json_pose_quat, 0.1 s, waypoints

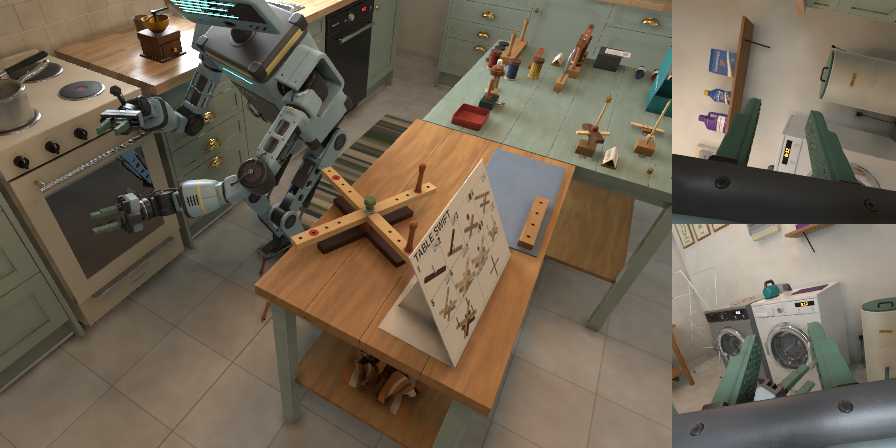R 622 -40 967, 71 69 16, 70 -72 0, 42. L 780 112 793, 98 -2 18, 18 6 -98, 41. Base. Camera 973 1258 1661, -54 -52 -67, -71 70 3
{"right": {"position": [0.622, -0.040, 0.967], "rotation": [0.286, -0.602, -0.244, -0.704], "gripper": 0.042}, "left": {"position": [0.780, 0.112, 0.793], "rotation": [0.553, -0.432, 0.472, -0.533], "gripper": 0.041}, "base": [0.000, 0.000, 0.000]}

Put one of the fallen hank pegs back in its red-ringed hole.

{"right": {"position": [0.622, -0.039, 0.966]}, "left": {"position": [0.769, 0.138, 0.758], "rotation": [0.540, -0.545, 0.380, -0.517]}}
